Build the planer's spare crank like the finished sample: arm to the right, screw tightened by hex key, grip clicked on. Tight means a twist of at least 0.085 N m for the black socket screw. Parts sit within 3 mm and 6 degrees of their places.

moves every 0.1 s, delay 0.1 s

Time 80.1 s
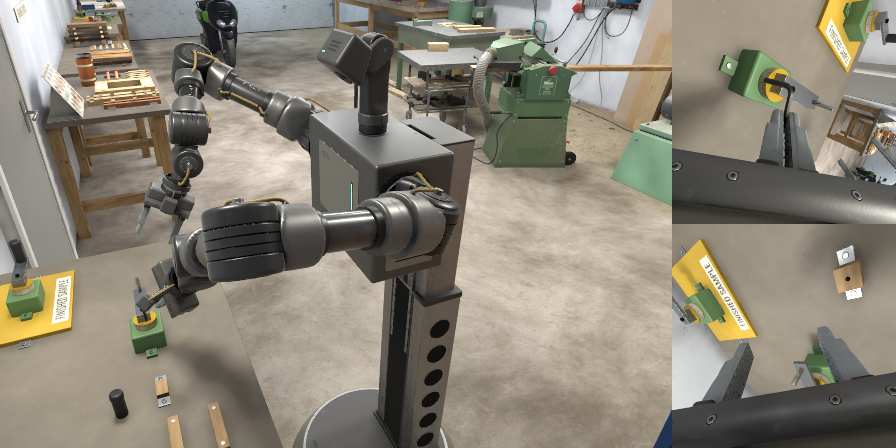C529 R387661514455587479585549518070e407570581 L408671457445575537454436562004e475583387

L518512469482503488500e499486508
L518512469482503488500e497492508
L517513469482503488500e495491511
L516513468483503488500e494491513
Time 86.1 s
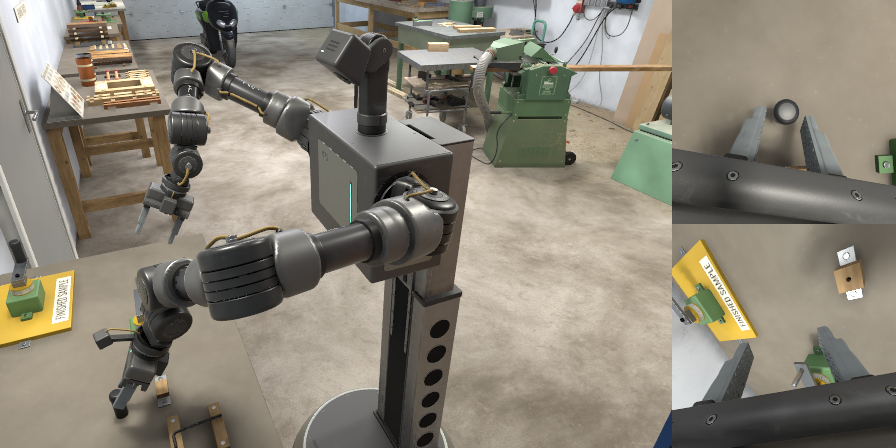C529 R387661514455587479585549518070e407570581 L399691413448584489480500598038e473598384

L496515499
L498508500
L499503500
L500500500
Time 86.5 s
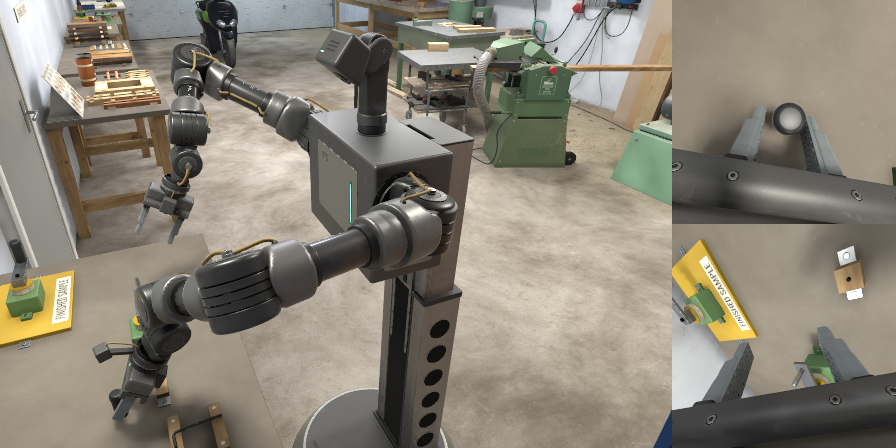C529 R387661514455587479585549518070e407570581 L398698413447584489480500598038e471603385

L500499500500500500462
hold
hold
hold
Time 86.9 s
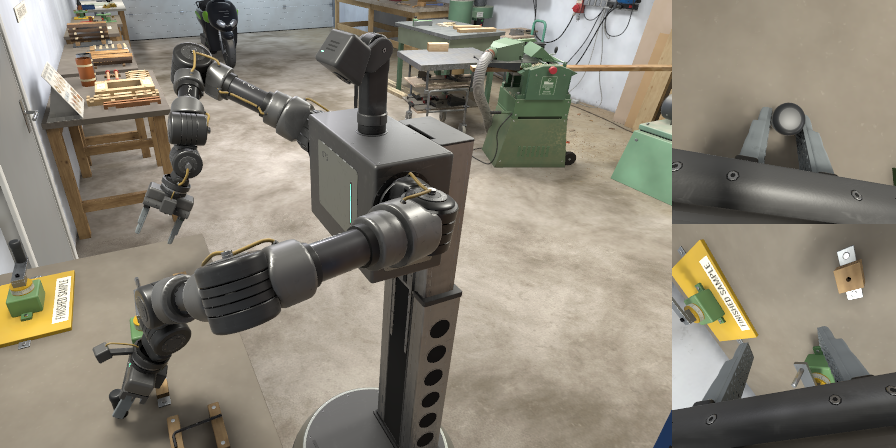C529 R387661514455587479585549518070e407570581 L397698413447584489480500598023e471603385

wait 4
L500492500
L500483501
L500469507500501500500e501475503
L500460516500502500500
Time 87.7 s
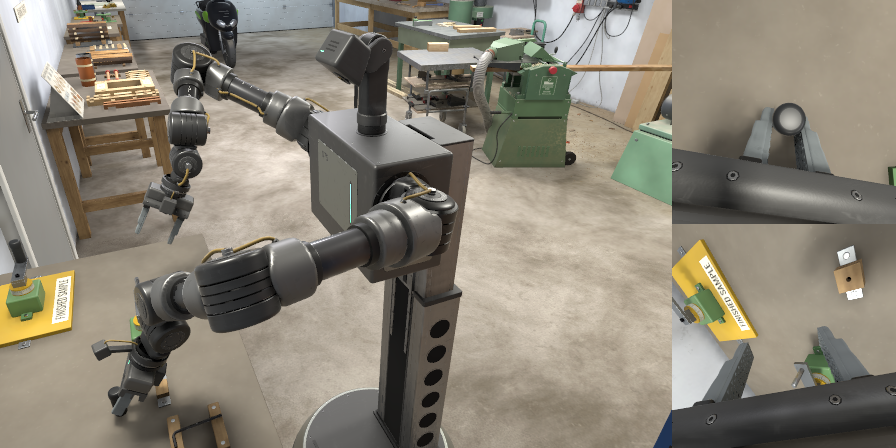C529 R387661514455587479585549518070e407570581 L397695413447584489480500598023e472602385

L498459531500504500500
L497467544500505499500
L495474553500507500500
L495478556500507500500
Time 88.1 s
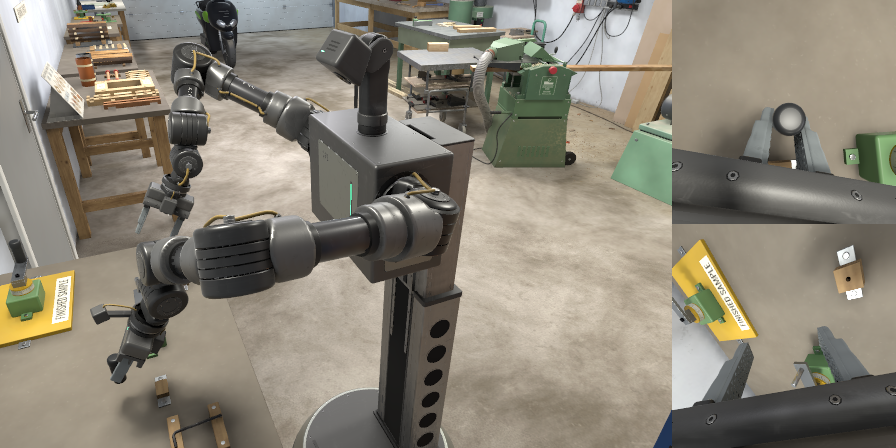C529 R388661514455587479585549518070e407570581 L397679426447584492485500599023e468589392

L495480557500507500500e483484536
L496480556500507500500e484483538
L496479556500508500500
L496480556500508500500
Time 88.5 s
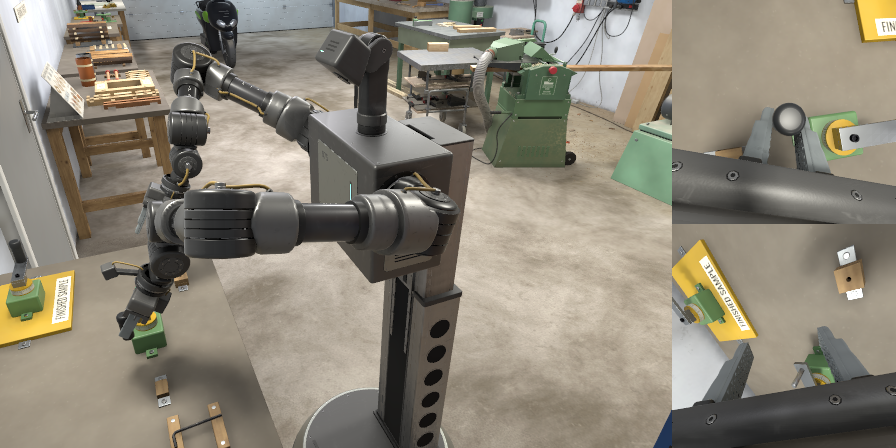C529 R387661514455587479585549518070e407570581 L395672445446584496493500600023e463585403

L496480556500508500500
L496480556500507500500
L496480554500507500500
L496483551500507500500
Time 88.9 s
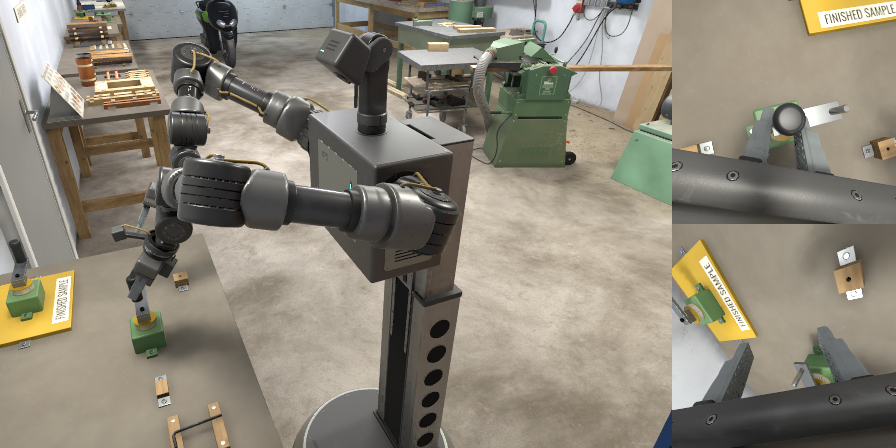C529 R387661514455587479585549518070e407570581 L393664469446584502505500600023e458579421

L498494536
L499504520501503500500e496502516
L499507507501501501500
L500504501
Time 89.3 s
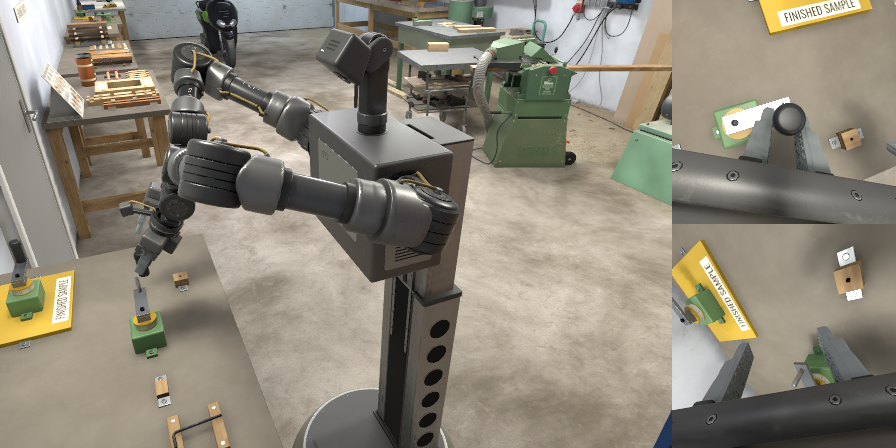C529 R387661515455587479585549518070e407570581 L392662482447584506510500599023e456579429

hold
hold
hold
L494500500
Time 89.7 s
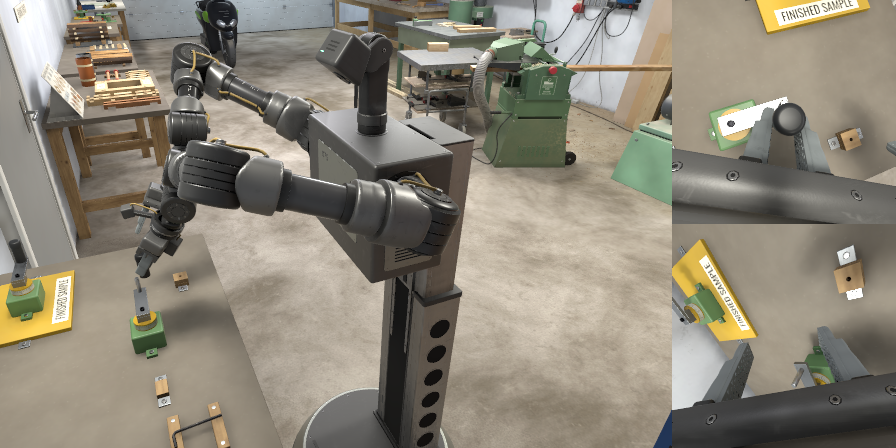C529 R388661514455587479585549518070e407570581 L392663482446584506511500599023e456579428

L488501501500500499500
L485503501
L487504502
L492503501
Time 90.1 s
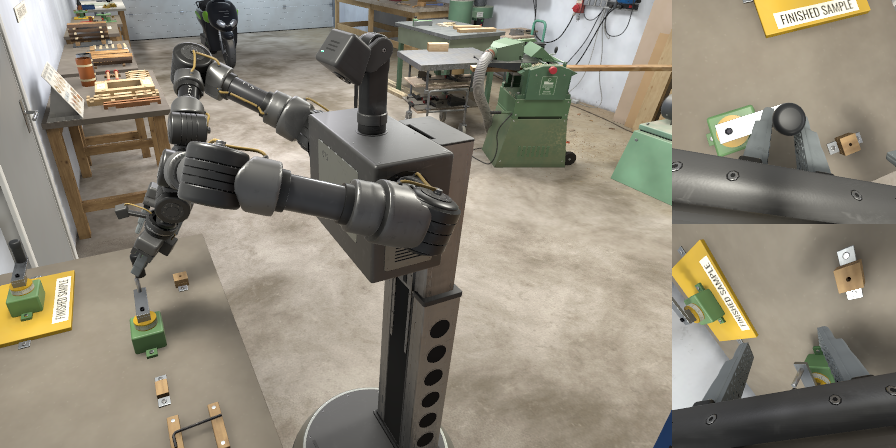C529 R388661514455587479585549518070e407570581 L388663482447584506511500599023e455581430

hold
hold
hold
hold
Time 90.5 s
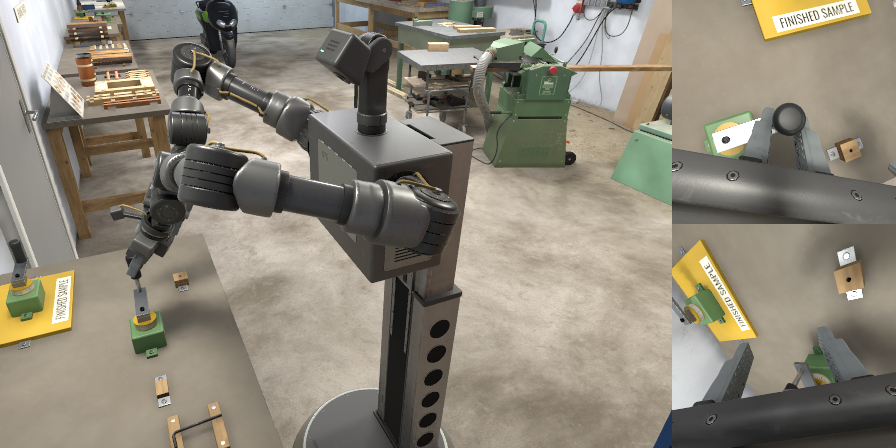C529 R387661514455587479585549518070e407570581 L386664482447584506511500599023e455582431

hold
L500500500
L500501500
L500502500
L500503500
L500503500499500500500
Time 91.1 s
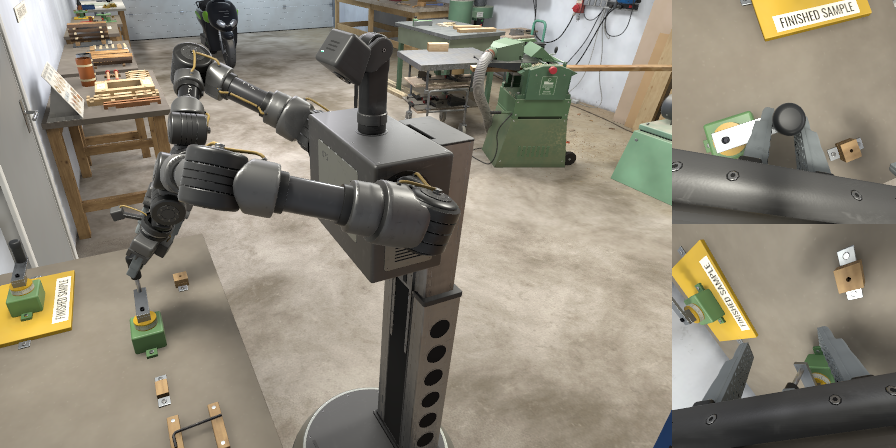C529 R388661514455587479585549518070e407570581 L386665482447584506511500599023e455582431

L500503500
L500502500
L500502500
L500503500
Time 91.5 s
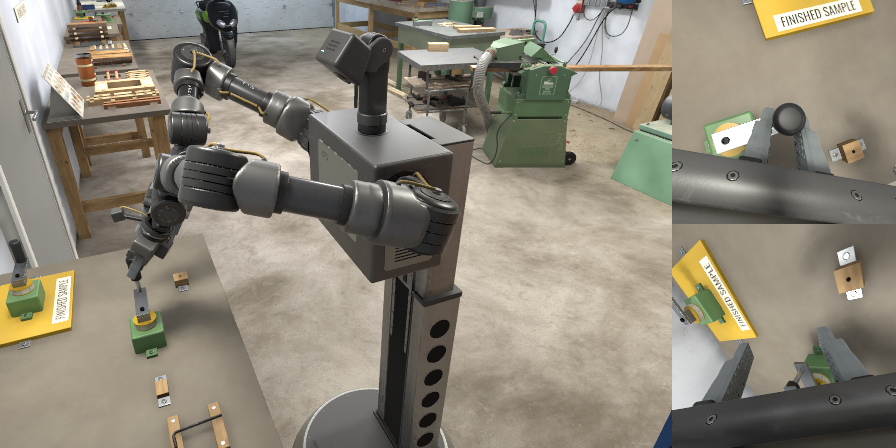C529 R388661514455587479585549518070e407570581 L386665482447584505510501599023e455583432

L500503500
L500502500
hold
hold
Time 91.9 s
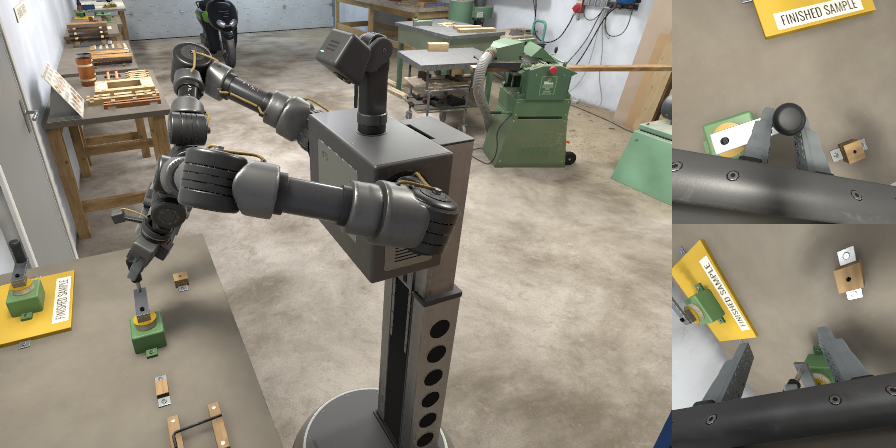C529 R388661514455587479585549518070e407570581 L386666482447584505511501599023e454584432

L500506500
L500512500
L500518500
L500518500
L500517500
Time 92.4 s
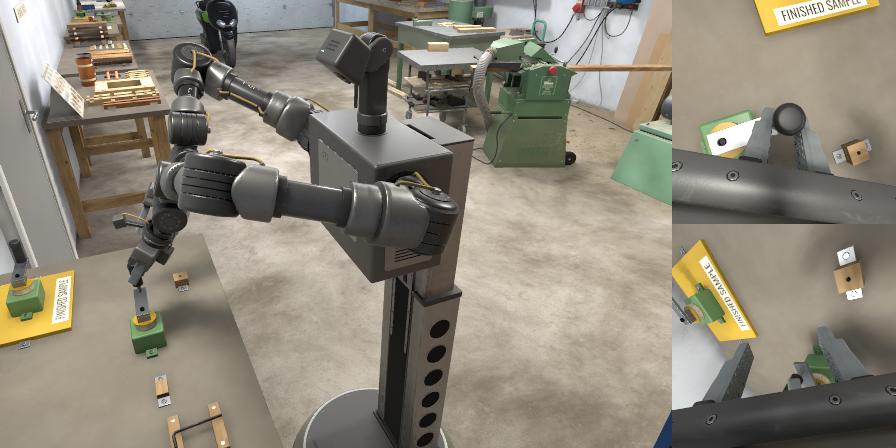C529 R388661514455587479585549518070e407570581 L386671482447584505511501599023e453588432

L499514500
L499512500
L499513500
L499516500
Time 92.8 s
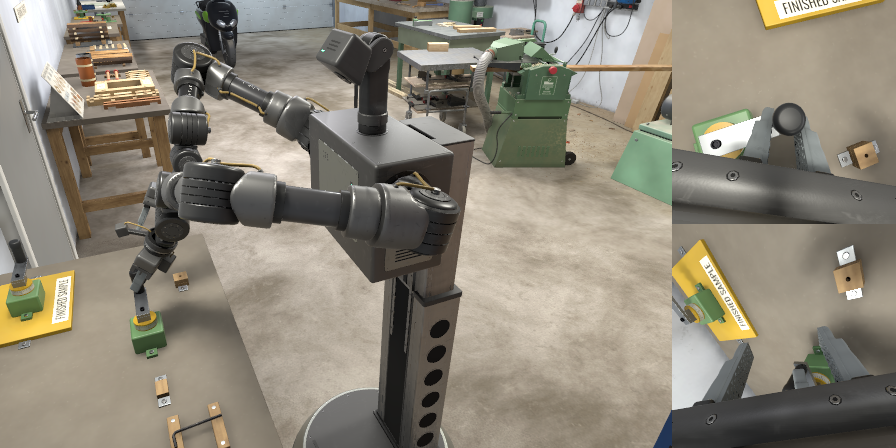C529 R388661514455587479585549518070e407570581 L386675482446584505510501599023e453590432

L498517500500500499500
hold
hold
hold
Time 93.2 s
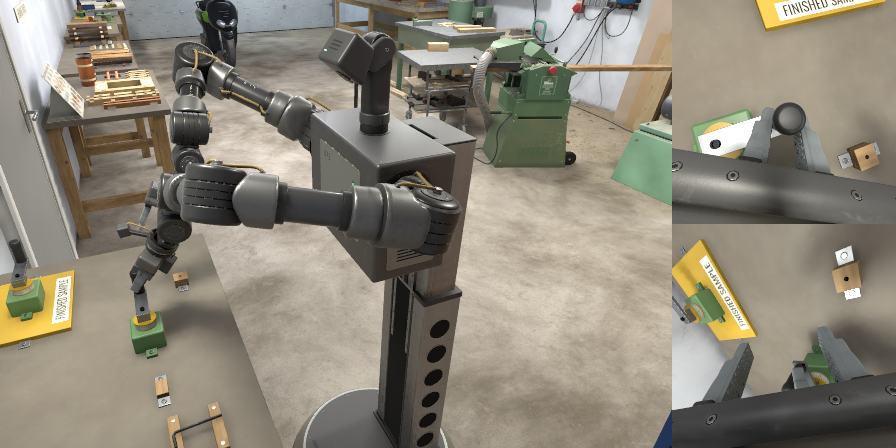C529 R388660514454586479585549518070e407570581 L386675482444583505510501599023e453590432

L499512500
L500507500
L500502500
L501498500
L501497500
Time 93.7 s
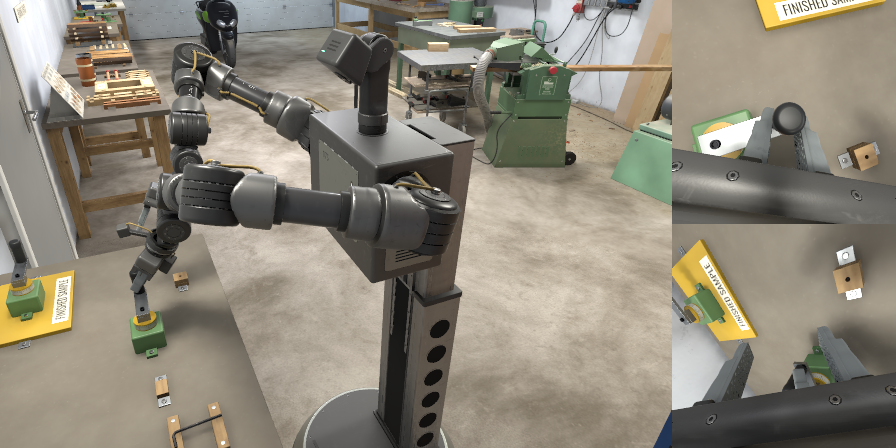C529 R388661514455587479585549518070e407571581 L386675482445583505510500599023e453590431

hold
hold
L501498500
L500499500500500499523
L500500500
